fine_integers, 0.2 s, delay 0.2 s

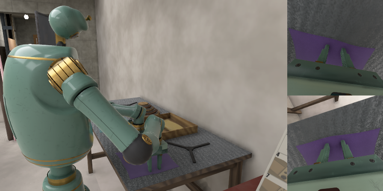R 388 -189 13, 0 -1 -100, -100 4 0, 36. L 395 8 13, 0 0 -100, 100 -3 0, 36. Base. Camera -1 -921 540, 41 89 -22, 91 -42 -1
38807,-18876,1347,21703,-22617,57,3585,39540,778,1345,22548,21842,14,3634,0,0,0

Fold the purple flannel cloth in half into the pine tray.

38805,-18885,1029,21741,-22627,65,2773,39548,916,1026,22555,21864,-6,2620,0,-4,-2
